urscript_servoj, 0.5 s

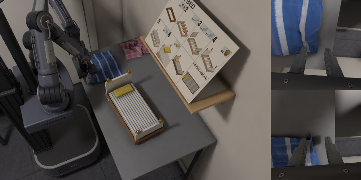R joints -77 54 -47 130 46 30 86, 277 -30 794, 0 0 -100, -100 -1 0, 33. L joints 45 41 59 142 -77 56 -12, 272 182 799, 0 -1 -100, -100 -1 0, 31. Torso joints 459. Base. Camera 138 -1022 2019, 25 54 -81, 91 -40 1
servoj([-1.3433, 0.9416, -0.8153, 2.2677, 0.7947, 0.5228, 1.4986]) # right
rq_move(179) # right
servoj([0.7769, 0.7120, 1.0302, 2.4809, -1.3463, 0.9725, -0.2035]) # left
rq_move(182) # left
set_torso([0.459])
set_base([0.000, 0.000, 0.0000])

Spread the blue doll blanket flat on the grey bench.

servoj([-1.3954, 0.8953, -0.9735, 2.1607, 0.6525, 0.7129, 1.5689]) # right
servoj([0.8250, 0.6358, 1.1667, 2.3729, -1.1386, 1.0501, -0.3833]) # left
